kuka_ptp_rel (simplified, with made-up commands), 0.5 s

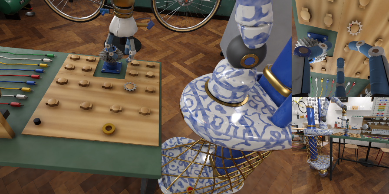R joints 16 14 -4 114 1 53 -83, 432 -136 992, 1 -1 -100, 47 88 0, 41, tips 0 -29 147, 24 14 147, -24 14 147. Torso joints 530. Base. Camera 462 483 1401, -15 -69 -71, -99 13 8

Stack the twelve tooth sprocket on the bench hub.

PTP_REL {A1 -4.23, A2 1.33, A3 1.13, A4 10.10, A5 -0.09, A6 -11.54, A7 11.08}
